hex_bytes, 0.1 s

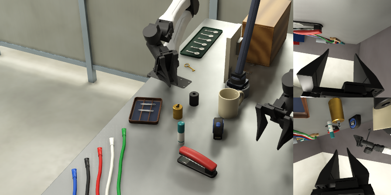R 63 1025 1559, 40 29 -87, 91 1 42, 28. L 360 1042 1220, -60 44 -67, 72 -7 -69, 75. Camera 1162, -2 57 82, 100 4 0

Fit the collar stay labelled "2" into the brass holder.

8088047DC80180E812A0F800800800800800800000
